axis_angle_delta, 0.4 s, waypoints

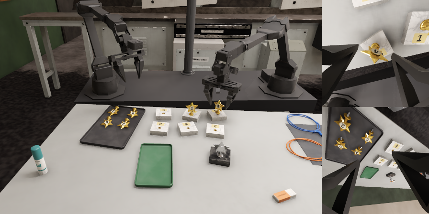R 305 -292 162, 30 21 -93, -60 80 -1, 64. L 365 61 67, -1 3 -100, -62 -78 -1, 66. Camera 1206 -180 526, -87 0 -49, 1 100 0

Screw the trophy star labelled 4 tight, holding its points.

right rotation: 0.23 -0.23 0.95 0.1
left position: 0.0 0.0 0.0; rotation: 0.02 -0.03 1.00 42.9
